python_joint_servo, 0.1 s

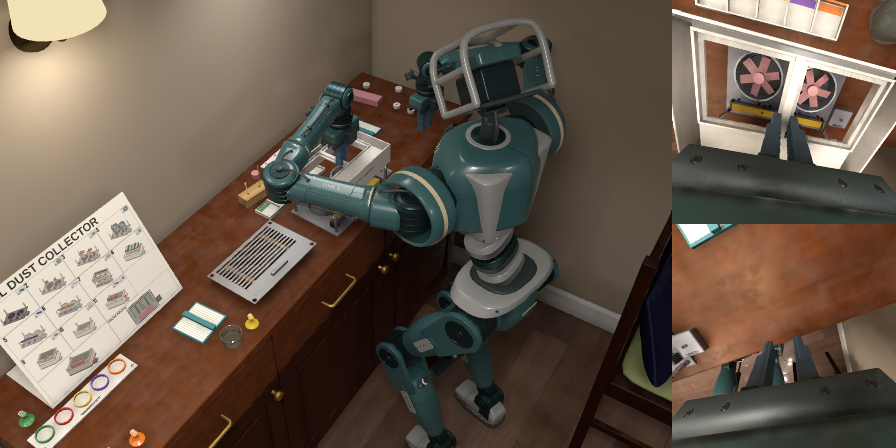R joints 98 58 -99 112 -87 86 -130, 425 -250 92, 0 0 -100, 6 -100 0, 25. L joints 91 31 -79 105 94 -101 84, 427 94 155, 0 -1 -100, 17 -99 1, 10. Torso joints 376. Base. Camera -692 1093 1359, 54 -47 -70, -68 -73 -4
right.servo_j([1.702, 1.005, -1.721, 1.950, -1.520, 1.506, -2.267])
right.gripper.move(0.025)
left.servo_j([1.583, 0.544, -1.373, 1.825, 1.635, -1.759, 1.462])
left.gripper.move(0.010)
torso.move(0.376)
base.move(0.000, 0.000, 0.000)

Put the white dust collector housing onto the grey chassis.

left.servo_j([1.574, 0.545, -1.382, 1.831, 1.617, -1.752, 1.454])
left.gripper.move(0.000)
